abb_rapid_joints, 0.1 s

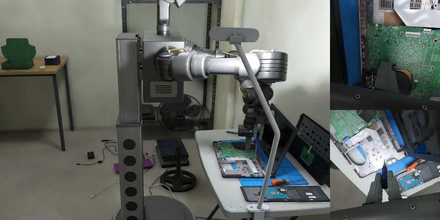R joints 99 33 -113 116 -71 -1 99, 462 -228 194, 0 0 -100, 95 -30 0, 11. L joints 80 -11 -123 68 -58 2 72, 489 -31 31, 0 0 -100, -98 19 0, 0. Torso joints 734. Base. Camera -1 -1473 803, 4 93 -36, 100 -4 1
T_ROB_R: MoveAbsJ [98.5,32.6,-112.6,115.7,-70.8,-1.1,98.8], vmax, fine, tool0;
T_ROB_R: g_MoveTo 11.1;
T_ROB_L: MoveAbsJ [79.9,-11.4,-122.6,67.9,-58.2,1.6,71.6], vmax, fine, tool0;
T_ROB_L: g_MoveTo 0.0;
Set_torso [733.6];
Set_base [0.0,0.0,0.0];

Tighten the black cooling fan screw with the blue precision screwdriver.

T_ROB_R: g_MoveTo 0.3;
T_ROB_L: MoveAbsJ [79.2,-11.0,-121.2,67.4,-59.4,0.7,76.1], vmax, fine, tool0;
T_ROB_L: g_MoveTo 0.4;
